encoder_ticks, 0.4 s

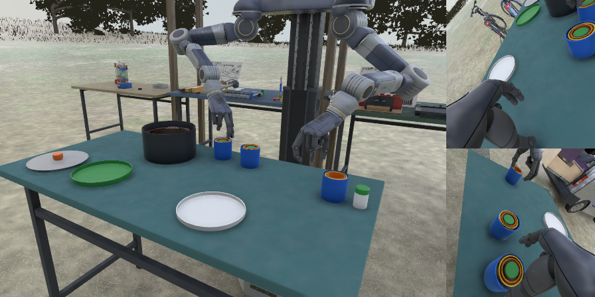R joints 67 77 -126 112 57 -27 6, 374 -148 109, 0 0 -100, 58 81 0, 96, tips 15 -10 124, 24 102 126, 6 105 126, -10 40 66, -21 39 60. L joints 72 50 -93 93 69 -56 -32, 473 218 108, 0 0 -100, -68 74 0, 65, tips 15 -7 124, 24 -86 125, 6 -87 125, -10 -40 66, -22 -39 60. Torso joints 678. Base. Camera 1354 437 426, -81 -49 -32, -52 86 0
2805,2923,613,3327,2701,1746,2111,96,15,-10,124,24,102,126,6,105,126,-10,40,66,-21,39,60,2872,2621,987,3101,2831,1409,1687,65,15,-7,124,24,-86,125,6,-87,125,-10,-40,66,-22,-39,60,678,0,0,2048

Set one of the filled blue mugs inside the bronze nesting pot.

2805,2924,613,3328,2702,1745,2111,96,15,-10,124,24,104,125,6,105,126,-10,40,65,-21,39,60,2906,2659,1054,2966,2932,1400,1568,65,15,-6,124,24,-87,125,6,-87,125,-10,-41,65,-21,-39,60,677,0,0,2048
